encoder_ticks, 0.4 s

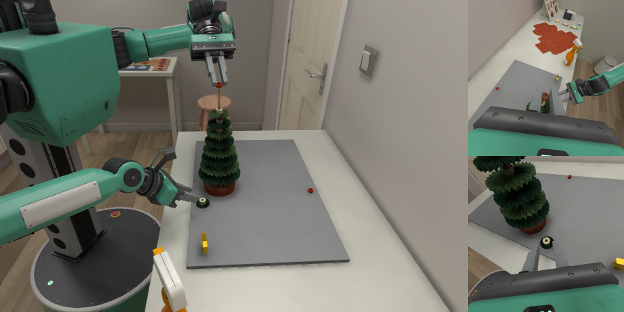R joints 73 59 -90 126 -123 35 22, 535 -121 67, 44 63 -64, 82 -57 0, 28. L joints 99 37 -74 113 -96 61 27, 573 0 349, 44 -63 -65, -82 -57 0, 16. Torso joints 545. Base. Camera 829 -668 591, -25 80 -55, 95 32 2
2874,2719,1024,3477,649,2446,2299,28,3171,2468,1209,3339,956,2745,2358,16,545,0,0,2048

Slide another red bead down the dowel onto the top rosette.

2843,2660,1030,3428,606,2446,2321,25,3140,2477,1187,3362,912,2718,2371,15,544,0,0,2048
